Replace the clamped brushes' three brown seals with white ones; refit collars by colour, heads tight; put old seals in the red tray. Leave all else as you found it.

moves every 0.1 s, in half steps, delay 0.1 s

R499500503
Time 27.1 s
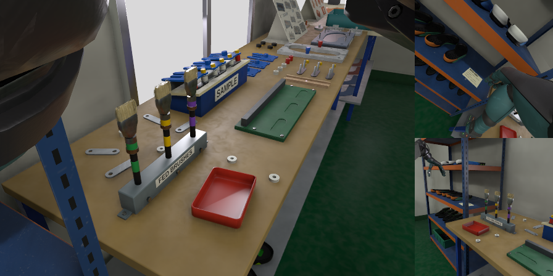C532 R474539270500600501413500549093t515490622i521603619m504605623r487605619l472601598e522498270

R499496503
R499484503e497486499
R497468504e499468498
R498454505e497456499
R500446504e499448498
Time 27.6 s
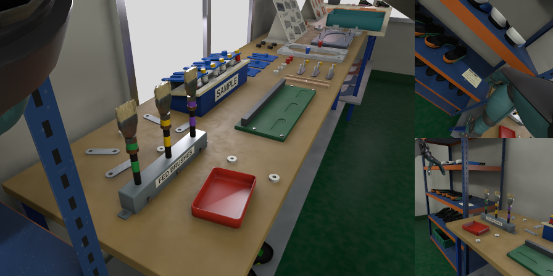C532 R474535270500600501413500549093t515490622i521603619m504605623r487605619l472601598e522494270

R499444503e499446498
R499452503e499452498
R499454503e499454498
R499454503e499454498
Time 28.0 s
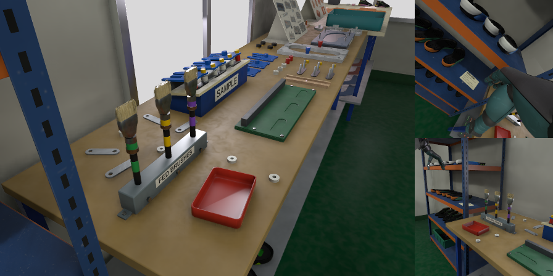C532 R474524270500600501413500549093t515490622i521603619m504605623r487605619l472601598e522484270

R499452503e497454499
R499454503e499454498
R499456503e499456498
R497464504e497464499
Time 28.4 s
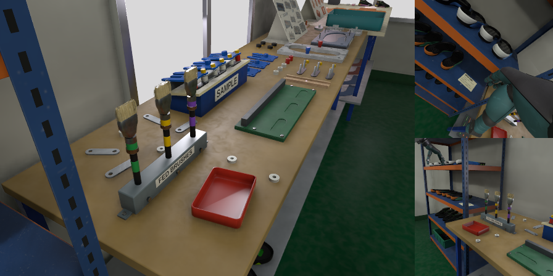C532 R474514270500600501413500549093t515490622i521603619m504605623r487605619l472601598e522472270

R498478505
hold
hold
hold
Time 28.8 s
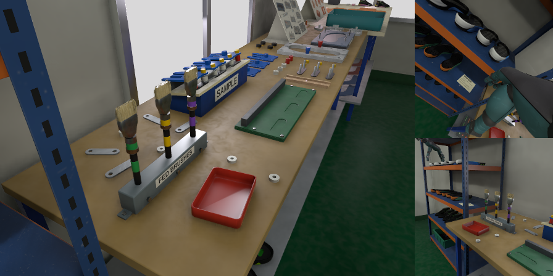C532 R474510270500600501413500549093t515490622i521603619m504605623r487605619l472601598e522469270

R499498503
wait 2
Ri501500500r500495501l500499500
Rm501500500r500474502l501486506
Ri502500500m502500500r501442488l504458504
